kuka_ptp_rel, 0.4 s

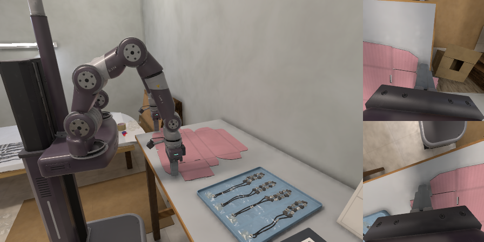R joints 6 18 32 112 -1 18 -5, 373 -231 20, -1 0 -100, 0 100 0, 0. L joints 15 17 36 108 1 20 -16, 373 265 21, -1 0 -100, 0 100 0, 0. Torso joints 604. Base. Camera 230 -939 503, 23 91 -34, 97 -26 -3

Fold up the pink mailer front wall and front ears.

R: PTP_REL {A1 -1.43, A2 0.73, A3 0.51, A4 -0.27, A5 -0.14, A6 -0.97, A7 1.57}
L: PTP_REL {A1 -1.14, A2 0.67, A3 0.55, A4 -0.17, A5 0.06, A6 -1.07, A7 1.08}
L: GRIP(0.2)
